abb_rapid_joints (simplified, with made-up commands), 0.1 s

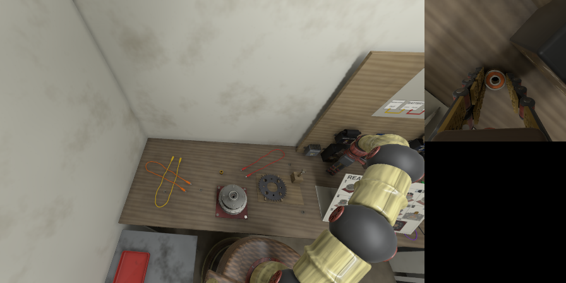R joints 24 58 17 57 0 47 -86, 718 -312 27, -1 0 -100, 88 -48 0, 35. Torso joints 293. Base. Camera 49 212 973, 53 20 -82, 35 -94 0
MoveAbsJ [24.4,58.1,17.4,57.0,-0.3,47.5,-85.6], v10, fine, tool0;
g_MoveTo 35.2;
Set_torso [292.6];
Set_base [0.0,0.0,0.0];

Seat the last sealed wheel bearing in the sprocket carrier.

MoveAbsJ [24.4,57.6,17.4,57.2,-0.3,47.7,-85.6], v20, fine, tool0;
g_MoveTo 0.0;
